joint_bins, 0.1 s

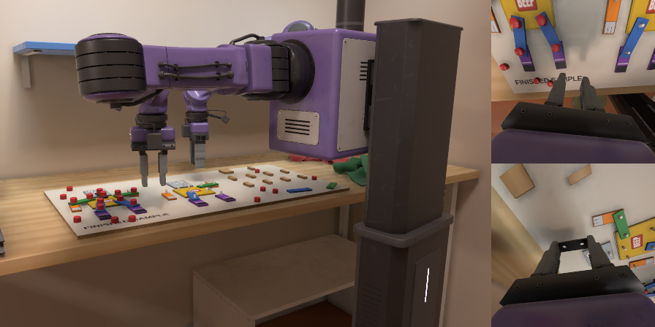R joints 114 -11 42 67 -21 -69 4, 537 49 65, 0 0 -100, -92 40 0, 52. L joints 86 93 86 138 52 102 -11, 339 321 86, 0 0 -100, -42 -91 0, 30. Torso joints 717. Base. Camera -518 834 321, 72 -67 -19, -68 -73 1

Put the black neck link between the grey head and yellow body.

125 121 133 124 127 123 126 115 128 128 128 128 128 128 128 81 128 128 128 128
